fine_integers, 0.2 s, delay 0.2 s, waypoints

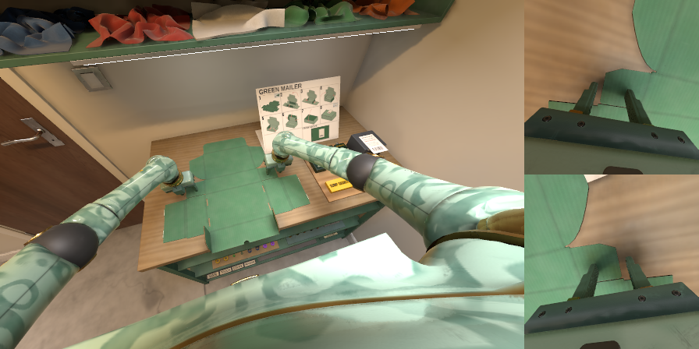R 549 -221 876, 17 7 -98, -3 -100 -8, 50. L 559 162 876, 18 -9 -98, -3 -100 8, 50. Base. Camera 95 -22 1515, 57 -18 -80, -30 -95 0
54880,-22093,87586,-30552,509,-2655,4966,55858,16158,87619,30427,-304,2723,4958,0,0,0

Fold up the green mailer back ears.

54840,-20676,87324,-30472,531,-2570,4976,55713,14811,87458,30336,-60,2536,4976,14,6,-2
